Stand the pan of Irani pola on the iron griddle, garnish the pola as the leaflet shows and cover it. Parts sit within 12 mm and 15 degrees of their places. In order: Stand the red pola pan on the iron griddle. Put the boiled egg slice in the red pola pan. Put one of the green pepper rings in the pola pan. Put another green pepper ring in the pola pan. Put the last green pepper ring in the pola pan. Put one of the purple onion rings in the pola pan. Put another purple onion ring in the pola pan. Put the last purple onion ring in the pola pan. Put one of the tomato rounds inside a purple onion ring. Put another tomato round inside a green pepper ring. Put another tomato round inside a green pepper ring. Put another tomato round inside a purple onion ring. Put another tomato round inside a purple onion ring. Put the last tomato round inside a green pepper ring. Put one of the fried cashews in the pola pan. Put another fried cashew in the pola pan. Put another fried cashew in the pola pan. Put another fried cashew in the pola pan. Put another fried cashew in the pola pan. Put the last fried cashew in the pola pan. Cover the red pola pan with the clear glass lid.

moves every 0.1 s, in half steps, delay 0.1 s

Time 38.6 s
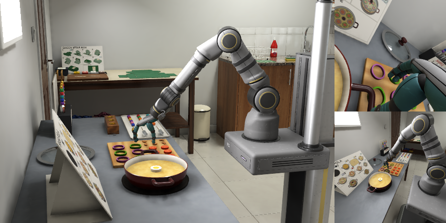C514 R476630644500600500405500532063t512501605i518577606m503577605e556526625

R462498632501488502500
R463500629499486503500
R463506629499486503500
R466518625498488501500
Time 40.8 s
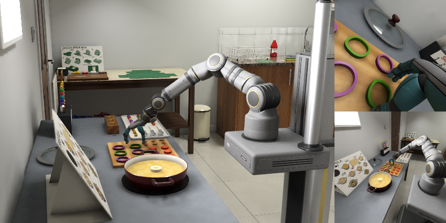C514 R463647687500600500401500514063t512501605i518577606m503577605e554557674

R500526500499498498500
R500526500t500504500i500496500m500495500
Rt500504500i500496500m500495500
Rt500504500i500496500m500495500
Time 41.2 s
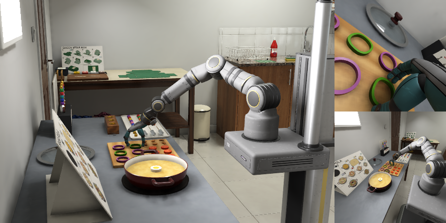C514 R463650687500600500401500513056t513504605i518573606m503573605e554560675

Rt500504500i500496500m500495500
Rt500499500i500496500m500500499
Rt500501500i500500499m500499500
Rt500506500i500498500m500498500
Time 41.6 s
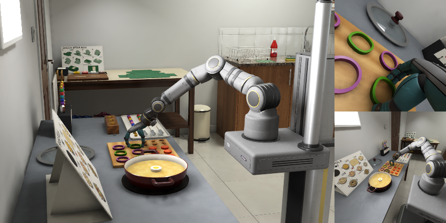C514 R463651687500600500401500513052t513505605i518569605m503570605e554560675

R499494498t501511500i500496500m500496500
R501466497500494500500t501512499i500494500
R501432493500486500500m500496499
R503406477500476500500t500511499i500492499m500494499
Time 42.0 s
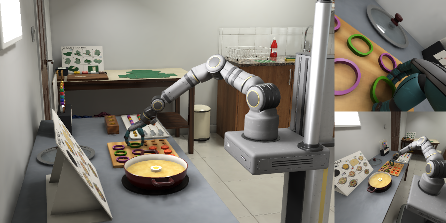C514 R463647687500600500401500511049t513508605i518569605m503569606e554559675

R506400453500470500500
R508418422500466500500e534468504
R511444397500464500500e522472499
R512472383500464500500e510480494
